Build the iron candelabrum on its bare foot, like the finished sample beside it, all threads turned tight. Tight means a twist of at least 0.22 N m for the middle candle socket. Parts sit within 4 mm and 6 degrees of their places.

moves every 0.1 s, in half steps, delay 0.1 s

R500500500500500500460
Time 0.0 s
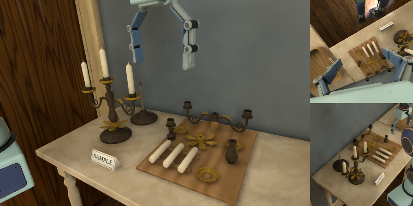C523 R504527359500600500431500573138e421434344

R507508511500500500460
R518522525500500500460
R528540544500500500460
R538554558500500500460
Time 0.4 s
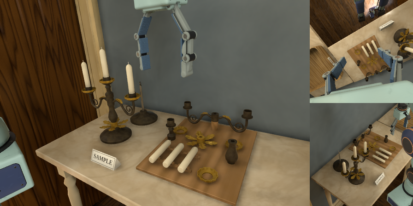C523 R507531363499600500431500573108e423435346

R541564566500500500460
R543568567501500498460
R541568566
R540570565
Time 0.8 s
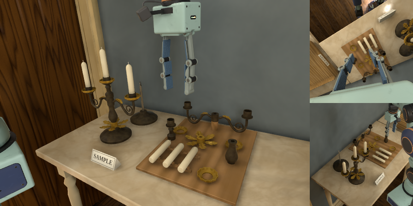C523 R516545377499600500431500573050e436440357

R541574563
R541576563
R540576562
R541576560
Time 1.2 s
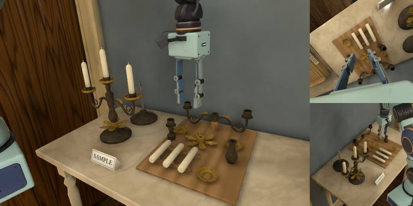C523 R524561391499600500431500573046e448449368

R538578558
R536580554
R533584548
R528584542
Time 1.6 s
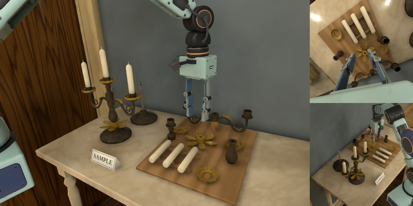C523 R532578403499600500431499573046e460463377

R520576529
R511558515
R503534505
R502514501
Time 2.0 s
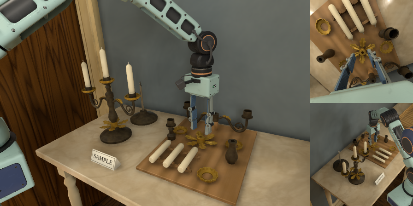C523 R536594408499600500431499573046e467475383

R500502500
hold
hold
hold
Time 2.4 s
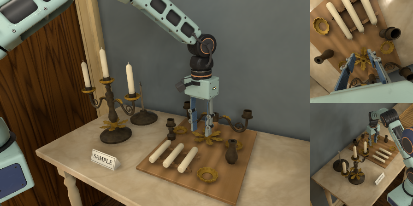C523 R536594408500600500431500573046e467476383

hold
R515498513
R531494526
R542484537498500499500
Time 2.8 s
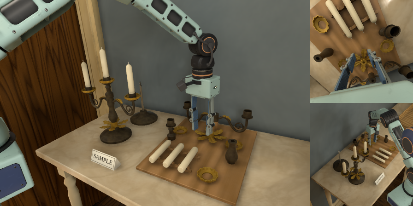C523 R538594410500600500431500573046e468477383

R543476539
R534490531
R518512515
R508514506503500500500
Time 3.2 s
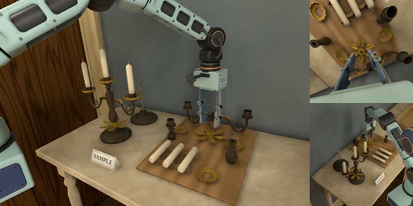C523 R546591417500600499431501573046e472485386

hold
hold
hold
R498518499
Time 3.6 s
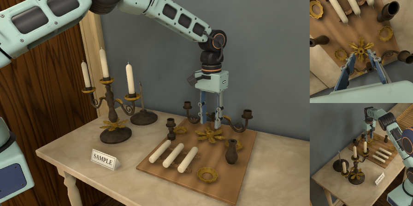C523 R547593417500600501431500573046e473486386

R498534499
R500540500
R501534498500500500460
R500522497500500500460
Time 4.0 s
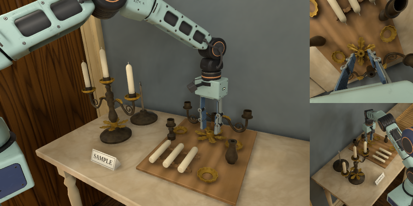C523 R547599417500600501431500573046e474489386

R500508500500500500460
R500502503500500500465
hold
R500500500
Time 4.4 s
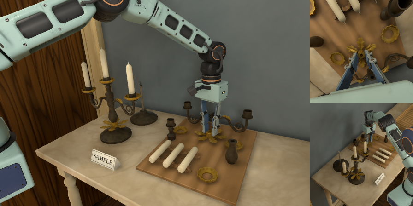C523 R547601417500600501431500573025e474491387

hold
hold
hold
R500474500
R499446502
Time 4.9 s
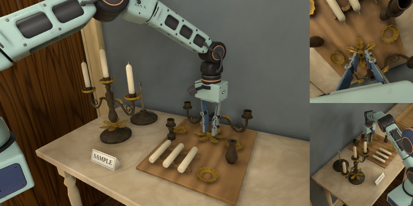C523 R546601417500600500431500573025e474491387

R484420513500502500500e471454507
R467410524498504499500e457444514
R448412540497506500500
R437422554
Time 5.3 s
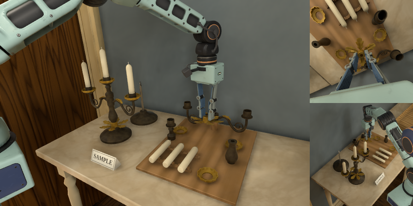C523 R542584420501600499434501575026e468481387

R432426560502500501500
R430432553502504501500
R427434556
R424440559499504502500
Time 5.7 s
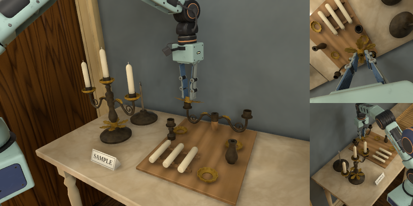C523 R527568432501600500435500576025e457470390

R423446561499504502500
R420452561502504501500
R416456563502504501500
R418464564500504500500
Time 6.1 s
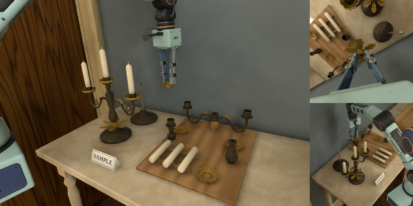C523 R510557445501600500437500578025e445463392

R415472567499504502500
R415478567
R416488566502504501500
R419498563502504501500
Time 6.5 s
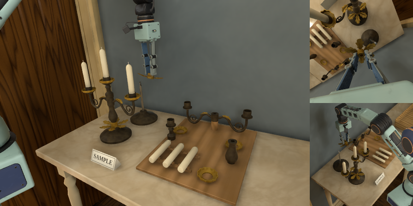C523 R492551460500600500440501580025e436461395

R439510548502504501500
R462518530
R484514513
R495506503
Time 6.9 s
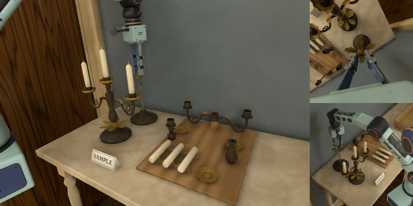C523 R480553469500600500442500581025e430462399

hold
hold
R501498498511500491500
R501498498519500480500e456452466
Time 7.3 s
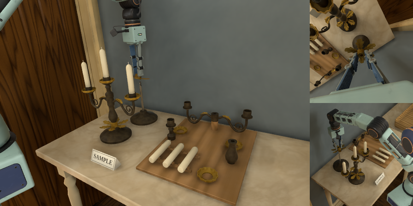C523 R480554469501600501442499581025e430462400

R500494497525500476500
R500496497526500475500
R501500496523500475500
R498500493522500477500
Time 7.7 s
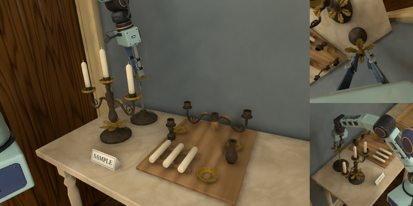C523 R480553469518596520441495581025e421452391

R498500496514500486500
hold
hold
hold
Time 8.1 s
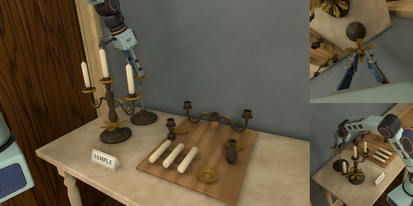C523 R480554468526592528440493580025e416447386

R499512502
R499524502
R499530502
R500528500
